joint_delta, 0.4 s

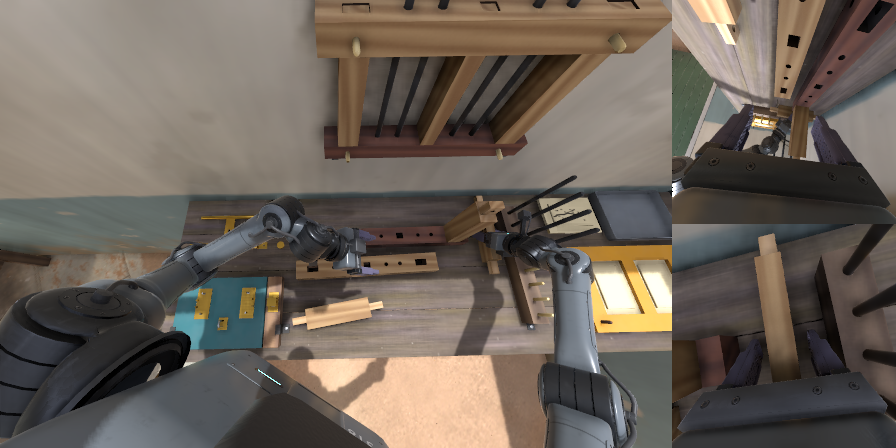R joints 45 30 -41 44 -48 -19 -140, 675 -323 34, 44 24 -87, 47 -88 0, 64. L joints 10 26 -29 129 -71 -46 64, 370 8 199, 36 -61 -71, 86 51 0, 82. Torso joints 556. Base. Camera 208 26 812, 30 16 -94, 48 -88 0

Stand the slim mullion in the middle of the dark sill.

R513480491456516512483463 L500500500500500501500500 B500500500
